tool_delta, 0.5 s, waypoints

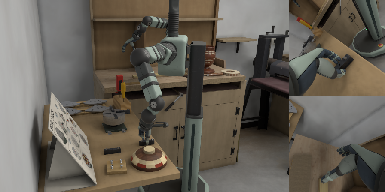R -115 328 2075, 0 100 2, -94 -1 35, 81, tips 13 -10 103, 18 89 104, 3 90 105, -11 90 102. L 13 637 1196, 1 100 0, 23 0 -97, 28, tips 13 -19 104, 20 -60 105, 5 -60 105, -8 -34 55. Base. Camera 654, 0 32 95, 100 -1 0

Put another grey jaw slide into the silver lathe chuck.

R500500500500501499500 L500500500500500500489t499493500i500505500m500507500r500500500 B500501500
